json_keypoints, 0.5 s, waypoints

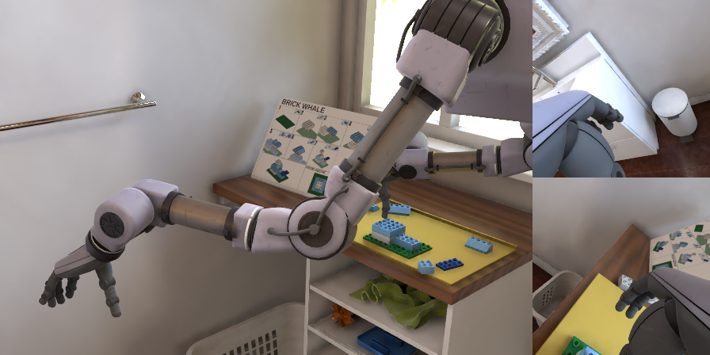R 334 -401 86, -1 0 -100, 92 -40 -1, 65, tips 15 5 125, 24 84 125, 5 85 125, -11 40 66, -27 38 59. L 593 425 154, 0 0 -100, -100 0 0, 96, tips 15 12 123, 26 -105 124, 5 -106 125, -16 -106 122, -40 -102 103. Base. Camera -148 1189 758, 43 -84 -34, -89 -46 1
{"right": {"points": [334.3, -401.8, 205.8, 294.7, -384.7, 86.1, 372.5, -418.2, 85.5], "thumb": [15.1, 4.5, 124.5], "index": [23.8, 83.8, 125.3], "middle": [5.0, 84.7, 125.3], "ring": [-11.3, 40.4, 65.8], "little": [-27.0, 37.6, 59.1]}, "left": {"points": [592.9, 424.9, 273.9, 535.0, 424.9, 153.8, 651.0, 424.9, 153.9], "thumb": [15.0, 12.0, 123.1], "index": [25.9, -105.4, 124.4], "middle": [5.0, -106.2, 125.3], "ring": [-16.1, -106.3, 121.7], "little": [-39.7, -102.0, 103.2]}, "base": [0.0, 0.0, 0.000]}

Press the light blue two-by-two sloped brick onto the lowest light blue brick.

{"right": {"points": [367.2, -510.8, 216.9, 333.2, -498.0, 96.8, 401.2, -524.7, 96.9], "thumb": [15.1, 10.5, 124.6], "index": [23.6, 76.5, 125.4], "middle": [5.0, 76.7, 125.3], "ring": [-11.5, 40.3, 65.4], "little": [-27.3, 37.5, 59.2]}, "left": {"points": [592.7, 424.7, 273.4, 534.7, 424.7, 153.4, 650.7, 424.7, 153.4]}, "base": [0.1, 0.0, 0.000]}
